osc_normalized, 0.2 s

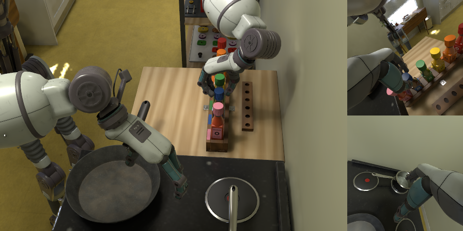R 805 -245 325, 0 0 -100, 100 0 0, 119, tips 21 -14 152, 30 130 154, 6 130 155. L 719 210 185, -1 0 -100, 97 24 -1, 29, tips 28 -32 153, 34 -84 155, 8 -79 154. Base. Camera 1191 -673 1084, -42 56 -71, 83 55 -5

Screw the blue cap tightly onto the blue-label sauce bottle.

[0.000, 0.000, 0.000, 0.000, 0.000, 0.000, -1.00, 0.000, 0.000, 0.000, 0.000, 0.000, 0.000, 0.000, 0.000, 0.000, -0.018, -0.006, 0.200, -0.001, 0.000, 0.171, 0.15, -0.026, 0.046, 0.000, 0.000, -0.031, 0.000, 0.000, -0.062, 0.000, 0.000, 0.000, 0.000]
